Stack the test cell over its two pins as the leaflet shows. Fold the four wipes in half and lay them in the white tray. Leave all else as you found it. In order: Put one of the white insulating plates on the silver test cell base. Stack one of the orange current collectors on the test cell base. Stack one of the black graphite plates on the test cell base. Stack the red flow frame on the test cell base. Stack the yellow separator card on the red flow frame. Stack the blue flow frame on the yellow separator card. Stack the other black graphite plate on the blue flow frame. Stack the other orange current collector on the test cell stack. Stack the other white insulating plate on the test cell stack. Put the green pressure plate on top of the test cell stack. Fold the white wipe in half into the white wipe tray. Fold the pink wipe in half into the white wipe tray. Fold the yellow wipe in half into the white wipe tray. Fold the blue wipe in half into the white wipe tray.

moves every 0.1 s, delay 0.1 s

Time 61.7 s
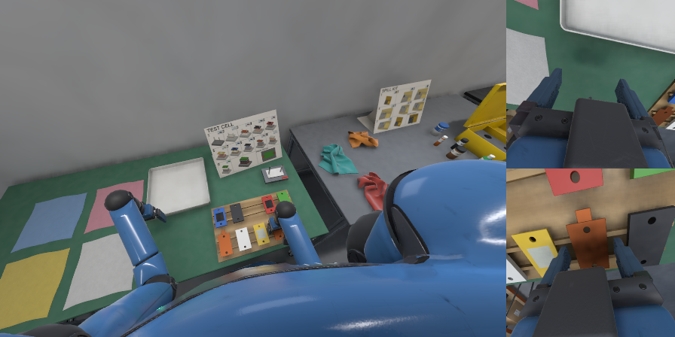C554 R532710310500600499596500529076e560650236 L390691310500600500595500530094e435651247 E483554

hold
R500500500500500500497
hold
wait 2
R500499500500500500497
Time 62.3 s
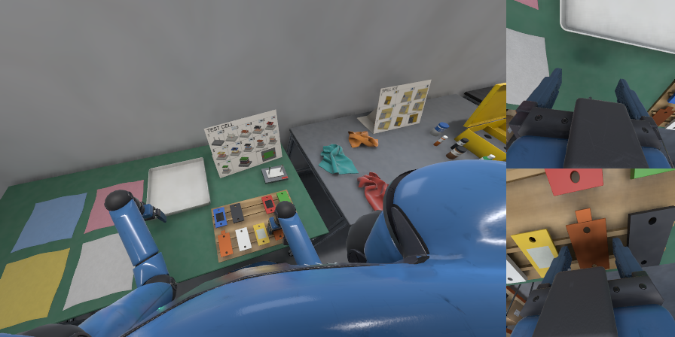C554 R532711310500600499596500529073e560650236 L390691310500600500595500530094e435651247 E483554

hold
R500500500500500500497
hold
R500500500500500500497
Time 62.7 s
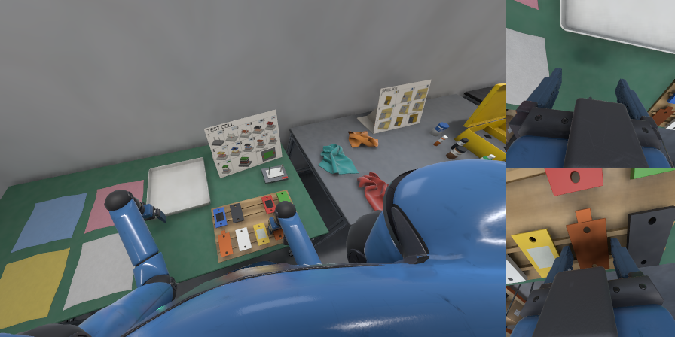C554 R532711310500600499596500529067e560650236 L390691310500600500595500530094e435651247 E483554

hold
R500500500500500500497
hold
R500500500501500501497
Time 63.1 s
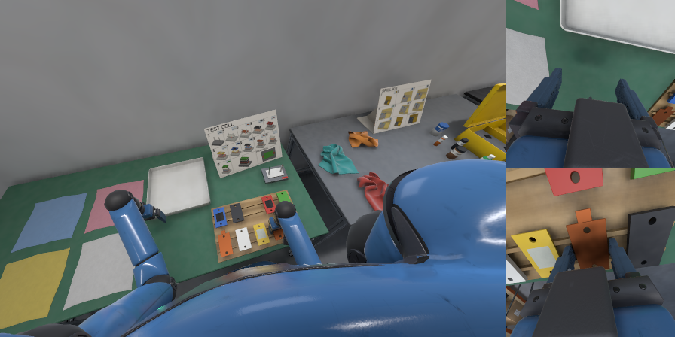C554 R532711310500600499596500529061e560650236 L390691310500600500595500530094e435651247 E483554

hold
R500499499500500500497
hold
R500499500500500500497
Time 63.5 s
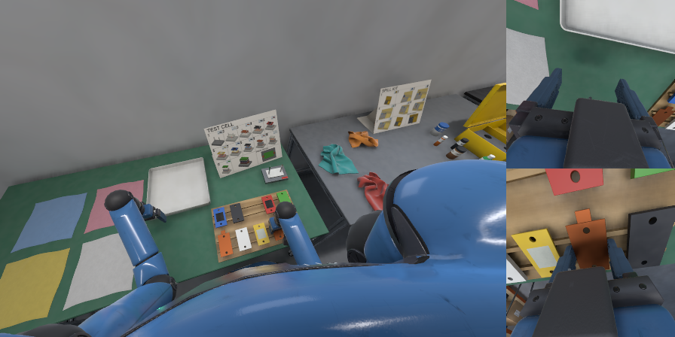C554 R532711310499600500596501529056e560650235 L390691310500600500595500530094e435651247 E483554

L500500500
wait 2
R500498500
R500495500
R500487500
R500479501500501500500
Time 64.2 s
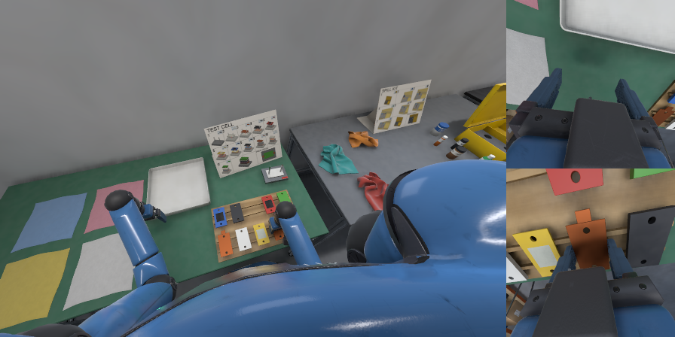C554 R532710310499600500596501529056e560650235 L390691310500600500595500530094e435651247 E483554

R501477506500504500500
R501479513500508500500
R500484521499512500500
R500489527499515499500
